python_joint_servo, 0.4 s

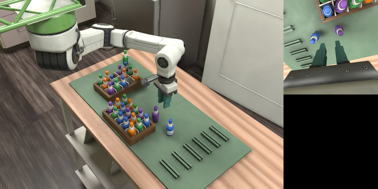R joints -42 68 92 115 -69 -98 -65, 684 -116 148, 0 0 -100, 12 99 0, 26. Torso joints 605. Base. Camera 62 -747 992, 46 58 -67, 78 -62 0
arm.servo_j([-0.741, 1.179, 1.604, 2.006, -1.201, -1.709, -1.128])
arm.gripper.move(0.026)
torso.move(0.605)
base.move(0.000, 0.000, 0.000)

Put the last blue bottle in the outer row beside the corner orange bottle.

arm.servo_j([-0.583, 1.141, 1.622, 1.960, -1.151, -1.684, -1.236])
